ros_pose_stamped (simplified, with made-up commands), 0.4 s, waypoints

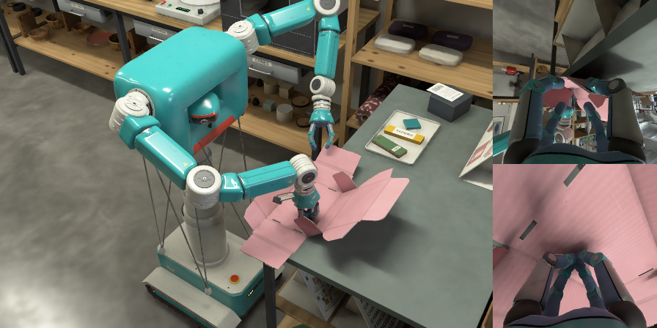R 511 -45 13, 0 16 -99, -4 99 16, 0, tips 0 -4 120, 5 0 120, 0 5 120, -5 0 121. L 404 217 64, 37 -65 -66, 39 75 -53, 45, tips 0 29 123, 29 0 123, 0 -29 123, -29 0 123. Base. Camera 1095 -1045 1206, -48 59 -65, 80 59 -6
right_pose: {position: {x: 0.5114, y: -0.0445, z: 0.0129}, orientation: {x: -0.020, y: 0.996, z: 0.083, w: 0.000}}
right_gripper: {position: 0.0000}
right_thumb: {thumb_x: 0.0000, thumb_y: -0.0045, thumb_z: 0.1200}
right_index: {index_x: 0.0054, index_y: 0.0000, index_z: 0.1205}
right_middle: {middle_x: 0.0000, middle_y: 0.0047, middle_z: 0.1198}
right_ring: {ring_x: -0.0050, ring_y: 0.0000, ring_z: 0.1206}
left_pose: {position: {x: 0.4037, y: 0.2171, z: 0.0638}, orientation: {x: 0.123, y: 0.903, z: -0.328, w: 0.249}}
left_gripper: {position: 0.0450}
left_thumb: {thumb_x: 0.0000, thumb_y: 0.0294, thumb_z: 0.1230}
left_index: {index_x: 0.0290, index_y: 0.0000, index_z: 0.1228}
left_middle: {middle_x: 0.0000, middle_y: -0.0289, middle_z: 0.1230}
left_ring: {ring_x: -0.0290, ring_y: 0.0000, ring_z: 0.1230}
base: {forward: 0.0000, left: 0.0000, turn_left: 0.000}

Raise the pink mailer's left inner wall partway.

right_pose: {position: {x: 0.5086, y: -0.0458, z: 0.0022}, orientation: {x: -0.020, y: 0.996, z: 0.081, w: -0.004}}
right_gripper: {position: 0.0007}
right_thumb: {thumb_x: 0.0000, thumb_y: 0.0225, thumb_z: 0.0965}
right_index: {index_x: -0.0311, index_y: 0.0000, index_z: 0.0807}
right_middle: {middle_x: 0.0000, middle_y: -0.0320, middle_z: 0.0812}
right_ring: {ring_x: 0.0330, ring_y: 0.0000, ring_z: 0.0791}
left_pose: {position: {x: 0.4054, y: 0.1811, z: 0.1138}, orientation: {x: 0.177, y: 0.907, z: -0.315, w: 0.214}}
left_gripper: {position: 0.0442}
left_thumb: {thumb_x: 0.0000, thumb_y: 0.0280, thumb_z: 0.1231}
left_index: {index_x: 0.0297, index_y: 0.0000, index_z: 0.1229}
left_middle: {middle_x: 0.0000, middle_y: -0.0295, middle_z: 0.1231}
left_ring: {ring_x: -0.0296, ring_y: 0.0000, ring_z: 0.1230}
base: {forward: 0.0002, left: -0.0001, turn_left: 0.001}
